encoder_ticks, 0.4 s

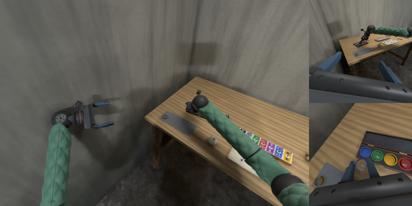R joints 34 30 -40 93 -158 69 36, 914 -218 73, 63 3 -78, 4 -100 0, 34. L joints 4 14 15 117 85 -81 110, 672 267 236, 44 -88 -19, -88 -38 -29, 110. Torso joints 797. Camera 147 4 765, 76 4 -65, 5 -100 0
2437,2394,1594,3108,250,2833,2457,34,2098,2208,2216,3383,3016,1126,3305,110,797

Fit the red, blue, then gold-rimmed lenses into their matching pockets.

2469,2370,1596,3010,254,2786,2436,0,2098,2208,2217,3384,3016,1126,3305,110,797
